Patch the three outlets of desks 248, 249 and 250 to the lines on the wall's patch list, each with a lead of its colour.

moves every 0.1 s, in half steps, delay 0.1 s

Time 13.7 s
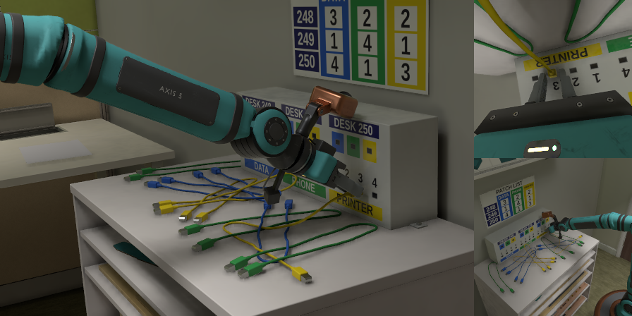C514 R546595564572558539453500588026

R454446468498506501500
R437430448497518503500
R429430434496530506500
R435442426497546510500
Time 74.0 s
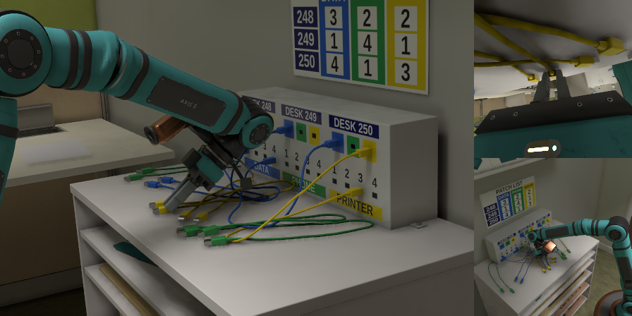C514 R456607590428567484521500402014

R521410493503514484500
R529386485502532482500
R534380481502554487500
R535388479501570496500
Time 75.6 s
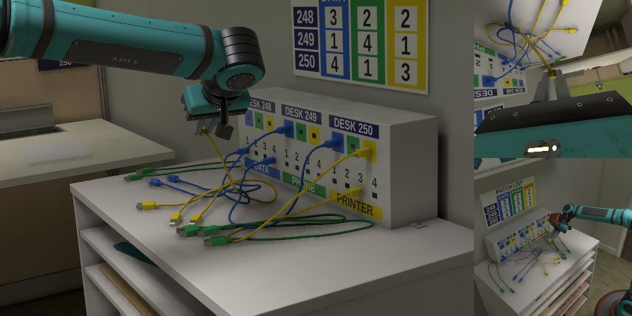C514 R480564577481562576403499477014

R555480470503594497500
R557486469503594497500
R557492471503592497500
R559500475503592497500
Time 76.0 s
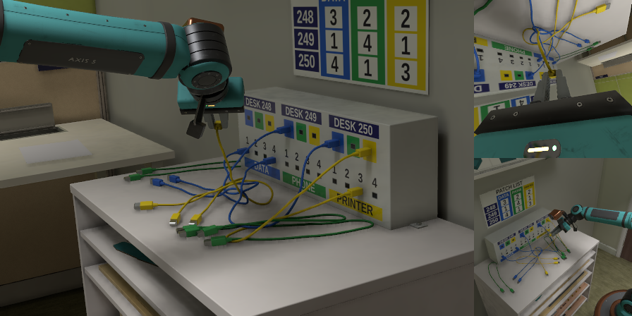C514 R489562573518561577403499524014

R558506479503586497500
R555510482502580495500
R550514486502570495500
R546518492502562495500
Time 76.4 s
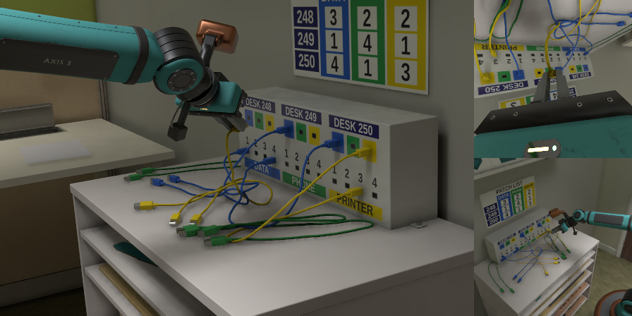C514 R496564570545560566418499558014

R545520496501554496500
R542522500501550496500
R551532505501546496500
R567548510501546496500
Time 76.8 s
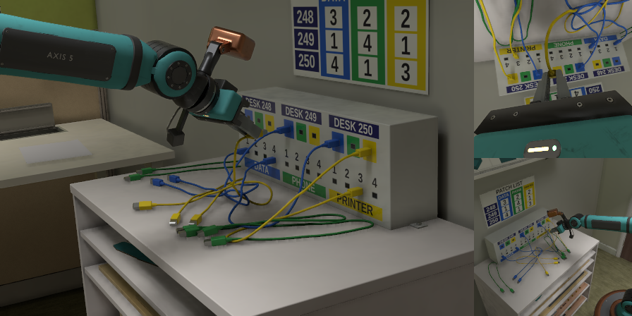C514 R504568569564559549439500579014

R585566516503544497500
R599588526501534497500
R606600534501522497500
R601602538
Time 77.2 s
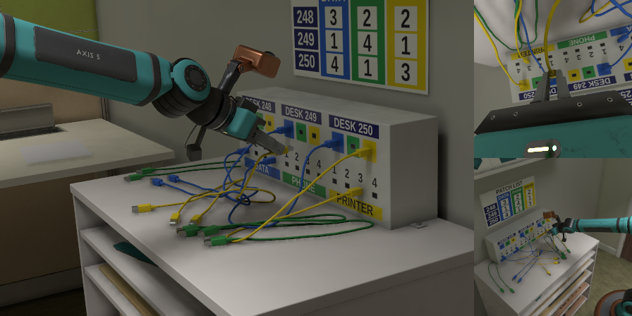C514 R517579573572558538453500588014

R590594538
R571576532
R554556525
R531536516
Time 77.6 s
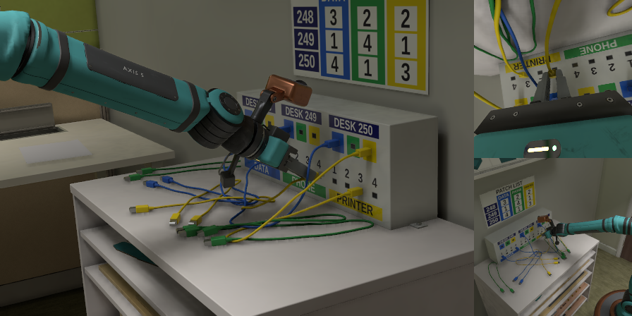C514 R530593578573558537455500589014

R516518509
hold
hold
hold
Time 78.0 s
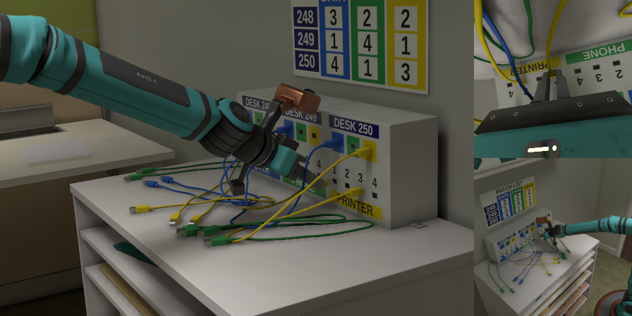C514 R531595579573558537455500589014

hold
R503498501500498500500
R507498502500496500500
R510498505
R513496506500496500500
R513496506
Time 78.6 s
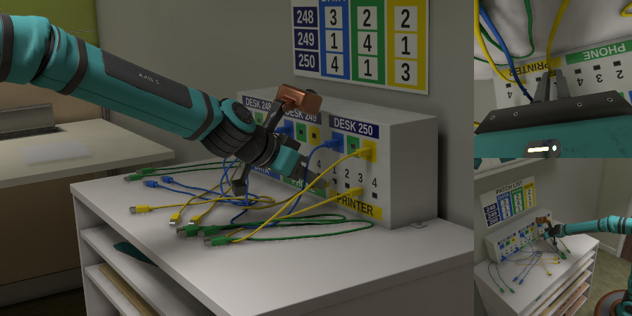C514 R533595580572558538453500588014

R513496506
hold
hold
hold
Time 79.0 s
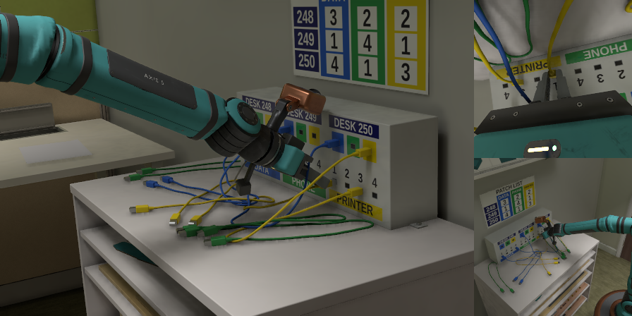C514 R534595580571559538453500588014

R510498503
R513498506
R516498509501500497500
R519498510503500497500
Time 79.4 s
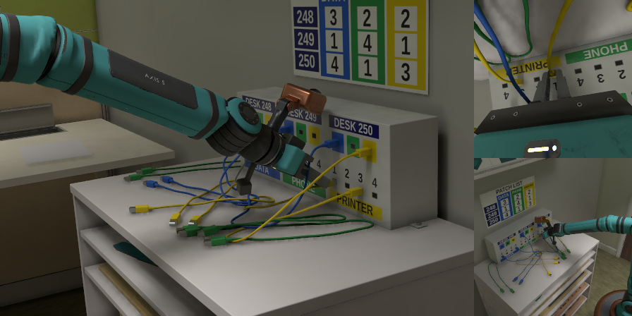C514 R535595581571559538453500588014

R519500510
R520500510
R520500510
hold
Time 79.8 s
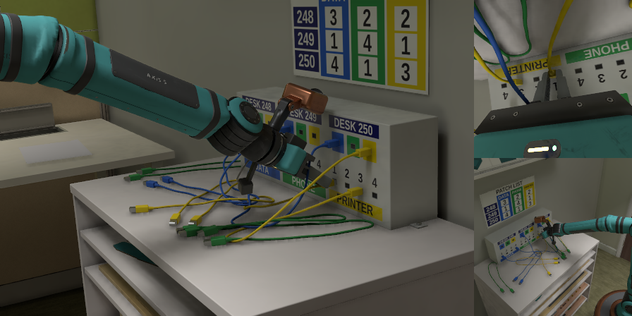C514 R535595581572559538453500588014

hold
R523500511
R524500513502498499500
hold
hold
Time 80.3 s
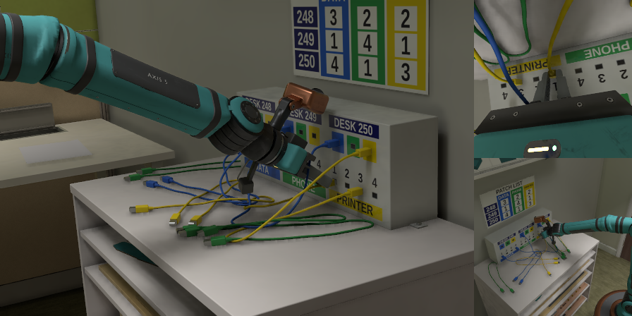C514 R535595581571560538453500588014

hold
hold
hold
R507500502503500497500
R497500499502500499500
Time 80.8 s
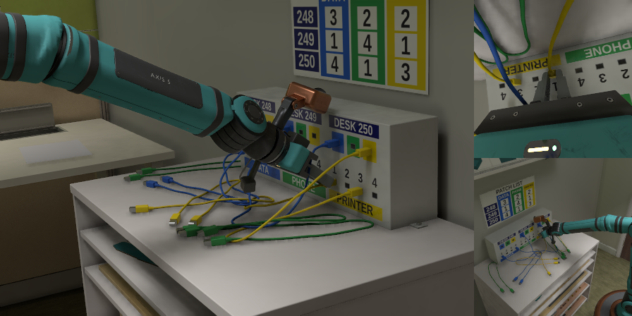C514 R536595582571560538453500588014

R497500497
hold
R497500497
hold
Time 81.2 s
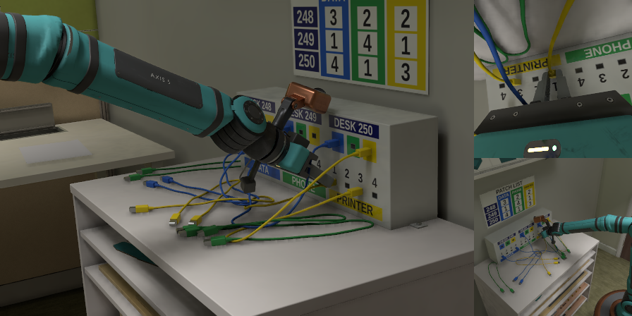C514 R536595582571559538452500588014

hold
R497496499500500500500
hold
hold
hold
R497496499
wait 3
R497496499500500500512
hold
hold
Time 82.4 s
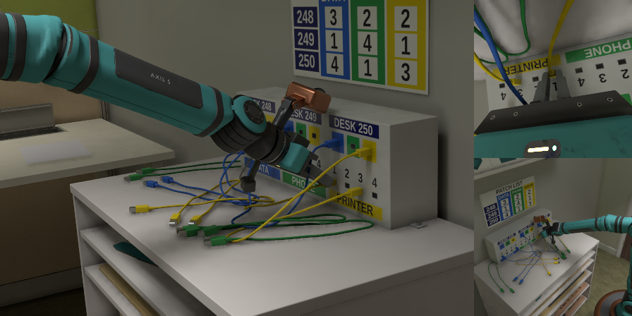C514 R536595582571560538453500588014

hold
hold
hold
R495494498
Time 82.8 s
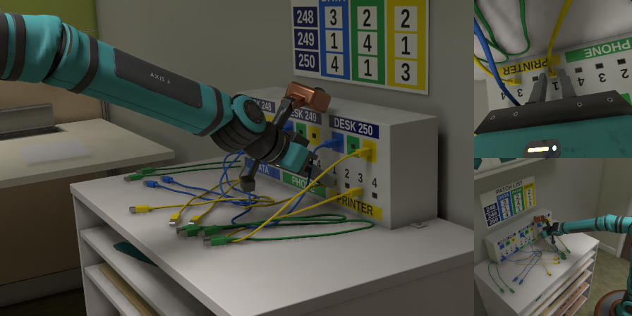C514 R536595582571560538453500588026

R482480492502504499500
R467462484501512502500
R448446480499532504500
R439438479497554510500
R437442484496572512500
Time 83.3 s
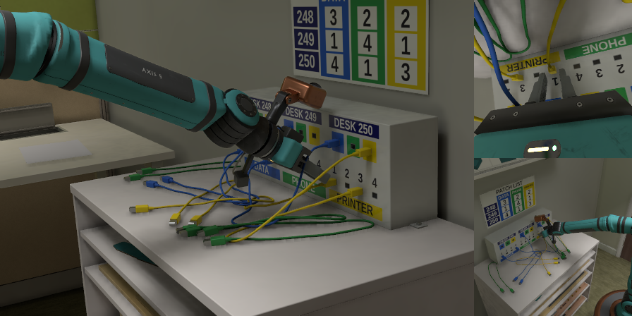C514 R531590580572561532460500591026

R441450489497584514503
R444460493497590516500
R444466499500592517500
R443472501502594516500
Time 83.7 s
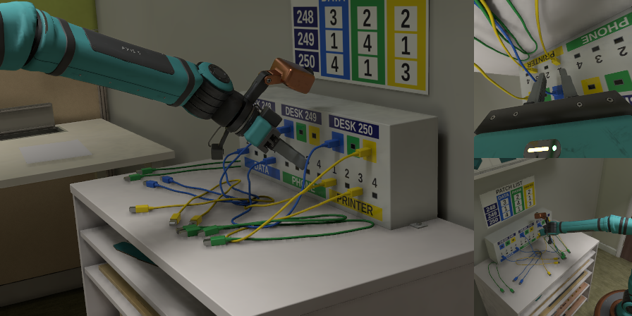C514 R523583578574567501500499600029

R441476507502594516500
R438482510504594518500
R436484512506592517500
R437488514511592517500
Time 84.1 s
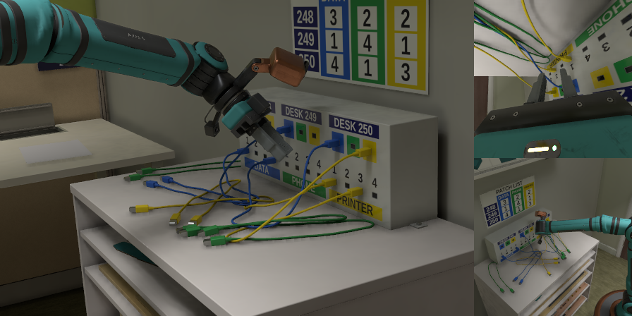C514 R513580579558574466551499586029

R438492516513590519500
R438496518520588520500
R438498518525588521500
R438500518528586520500
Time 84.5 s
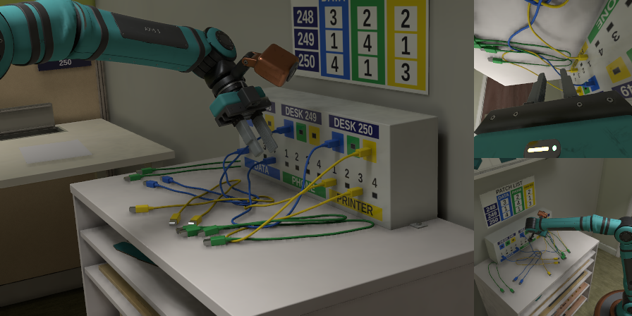C514 R505579582536581453580498559029

R438500518531586516500
R439504520534586513500
R433506520533586509500
R416516522525580506500
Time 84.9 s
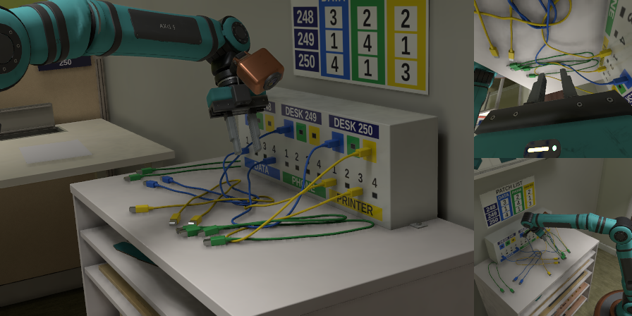C514 R495579585507591459599498513029

R400532517517570505500
R389558493501548504500
R393582464489528504500
R416590439481512505500
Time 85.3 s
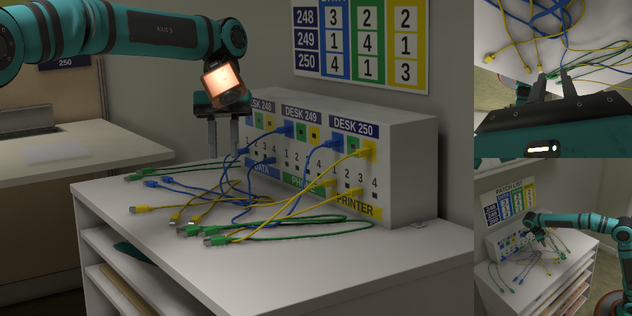C514 R480586585494593463599499483029

R442586427481504505500
R467570431482500504500
R480552444
R489530464492500503500
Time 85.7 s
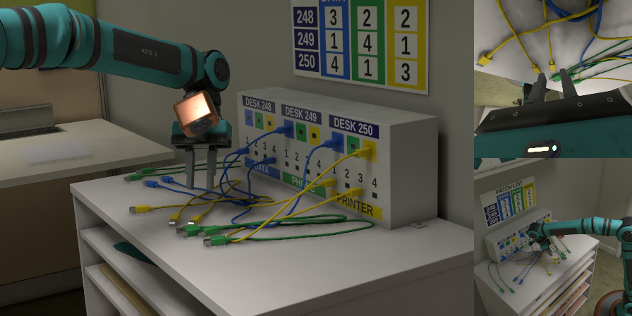C514 R473598576492589454598500482029

hold
hold
R499500496
hold
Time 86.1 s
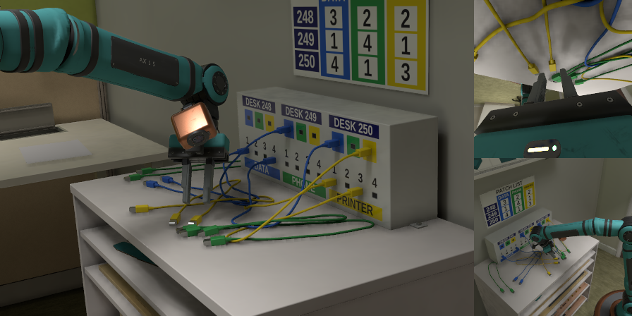C514 R472600573491588453598500481029

hold
hold
R498514494
R498530488
R497540486
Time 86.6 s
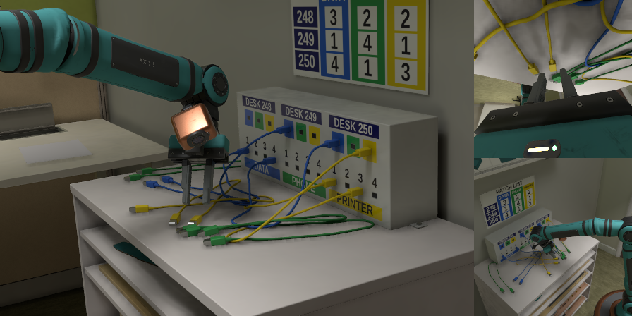C514 R472602573491588453598500481029

R497540486
R496528489
R497518492502500499489
hold
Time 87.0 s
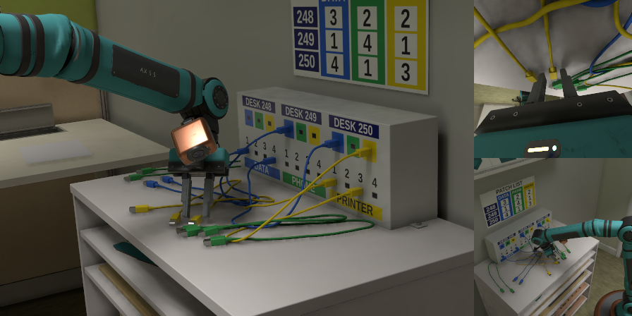C514 R472607571491588453598500481018

hold
R499500498
R499498498498500501500
R501498497490494502500
R504496494482484502500
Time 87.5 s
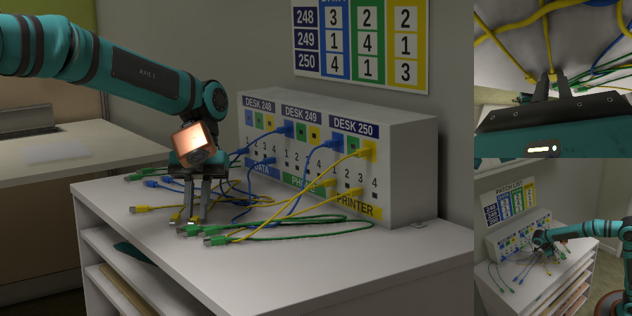C514 R472608571491588453598500482018

R509496495467472503500
R513494495456460503500
R512494498449458501500
R511496502451458499500
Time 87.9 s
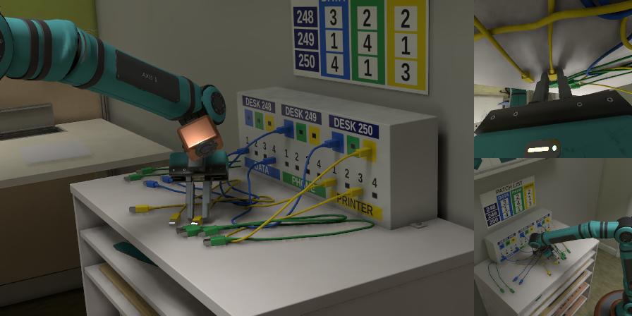C514 R474607571501575434600500501018

R510494503459466498500
R506496504469474496491
R503496503482484498491
R501498502490490497493
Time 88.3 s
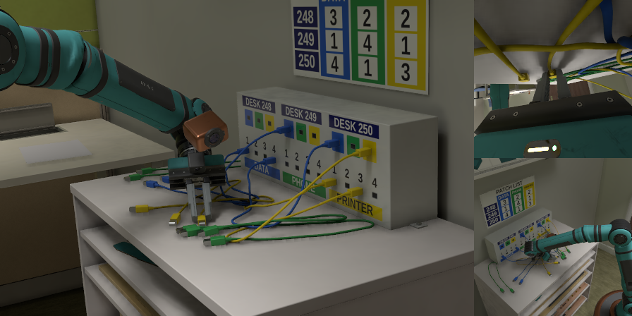C514 R475607571511564424599500514014

R502498499496496499493
R501498497498498501493
R501498497500500500493
hold
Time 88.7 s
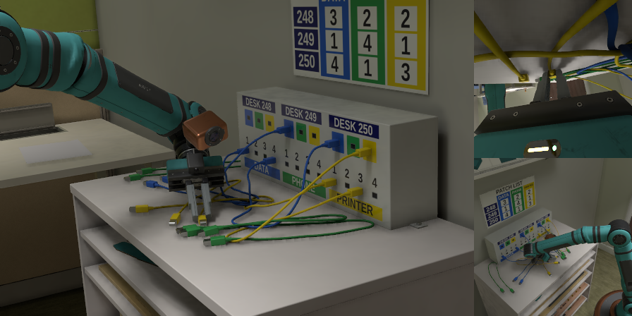C514 R475607572512562423599500516014

R499498498
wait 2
R500474500504500501500
R503448503509500501500
R510406503518500502500
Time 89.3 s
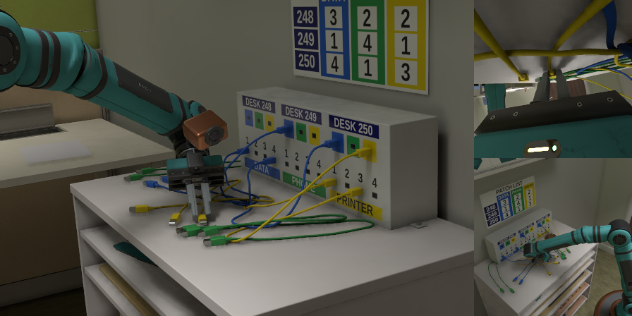C514 R475603572512564424599500516014

R517374500523500504500
R531348491523500504500
R546338481520500503500
R566340470513500502500
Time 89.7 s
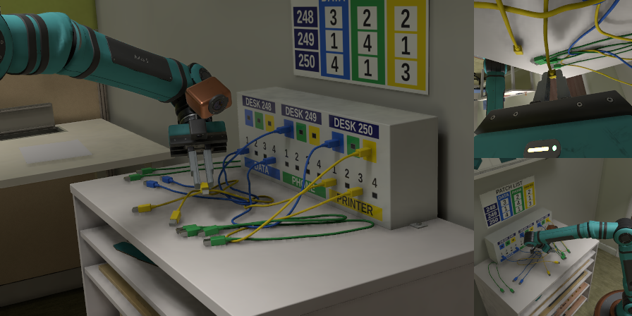C514 R479585572511572431599500516014

R584352461506496500500
R593382458497478499500
R596416459490456495500
R585452465484434491500
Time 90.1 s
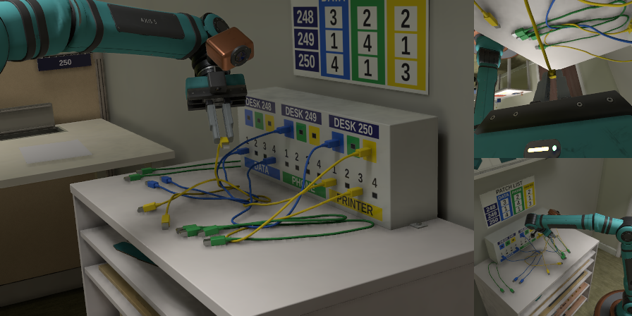C514 R493565565518572433596500527014

R573476474483420487500
R561494480484414486500
R557506486486410486500
R555516489492408490500
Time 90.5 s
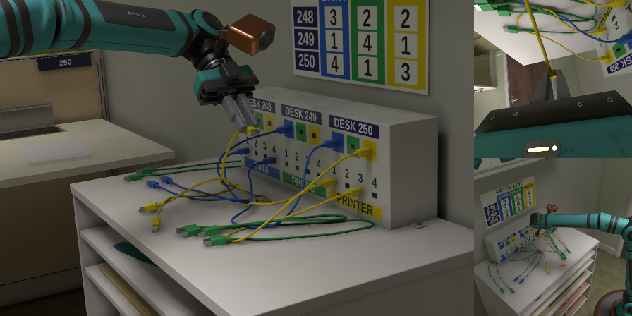C514 R503564562549565442577499564014

R557524492497408492500
R556532495501406496500
R557540499504406499500
R556546503504406499500
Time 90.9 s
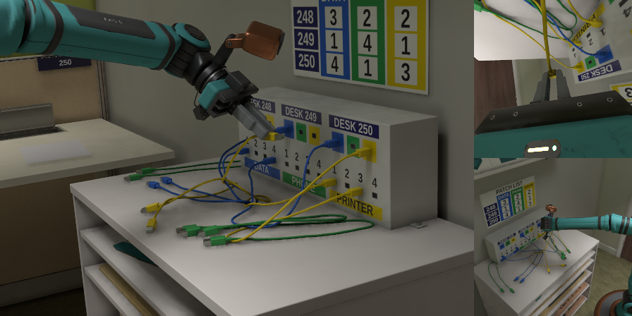C514 R512568561571564471539498592014

R557552505504406501500
R557560511504406501500
R556564514504408501500
R555562516504416501500
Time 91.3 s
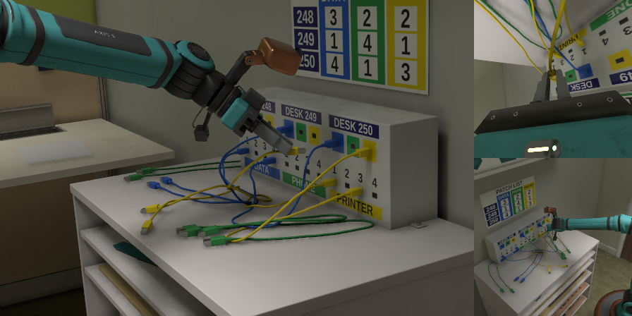C514 R520576563576565502499497600014

R551560518504428501500
R549556518504436501500
R555560523504448499500
R563566526504458499500
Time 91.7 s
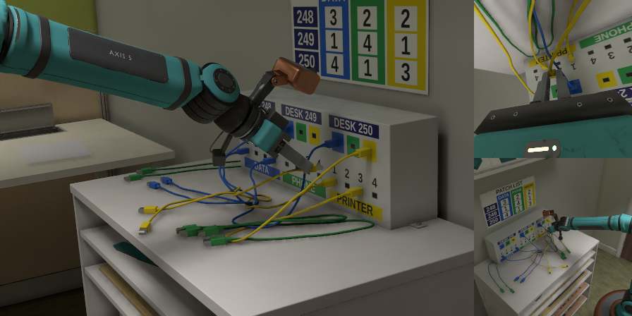C514 R527585566569566530464496593014

R561562527501472497500
R551554524
R533534516499492498500
hold
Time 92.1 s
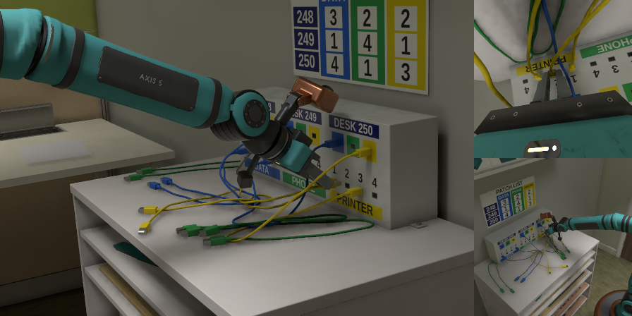C514 R536594569566565538453495588014

hold
hold
hold
hold
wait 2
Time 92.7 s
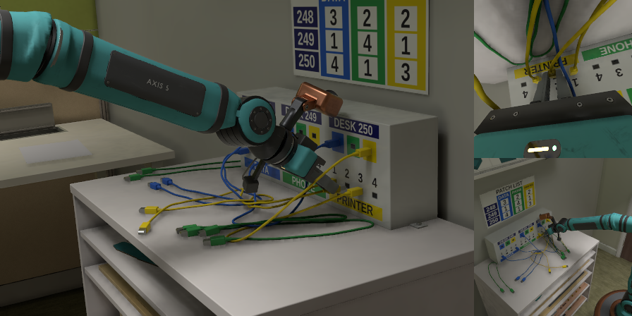C514 R536595570566565538453496588014

hold
R496498499
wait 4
R500496500
R505496502494500496500
R510496505492500495500
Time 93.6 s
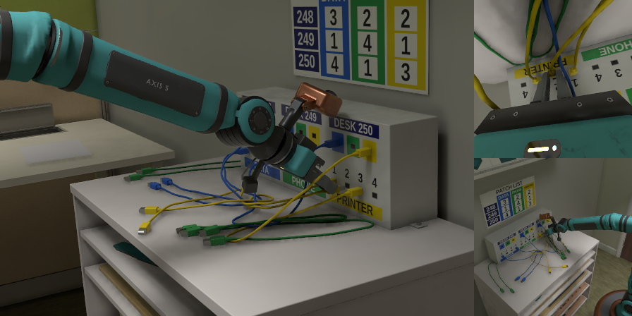C514 R537595570566565538453497588014

R511496507
R513496506
R513496506
R510496505
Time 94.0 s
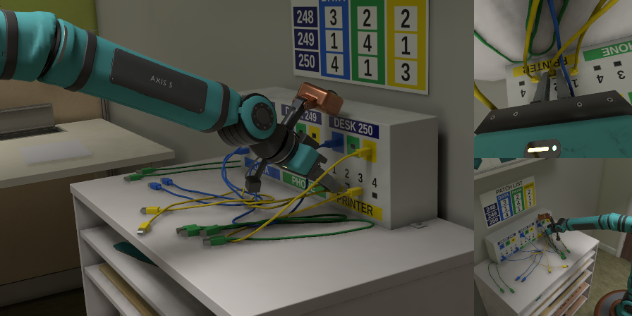C514 R539595571567565536453500588014

R508498504
hold
hold
R508498504501500497500
R510498505
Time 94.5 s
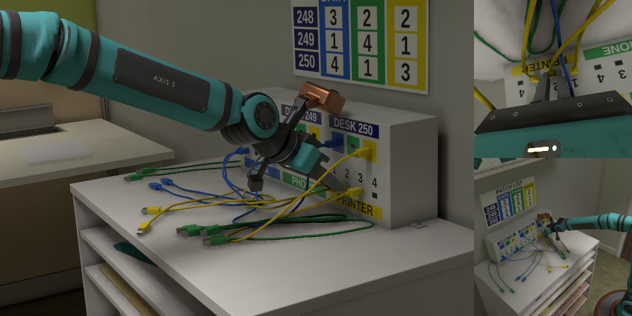C514 R539595572567565536452500588014

R515498507
R518498508503500497500
R515498507
R518498508502500495500
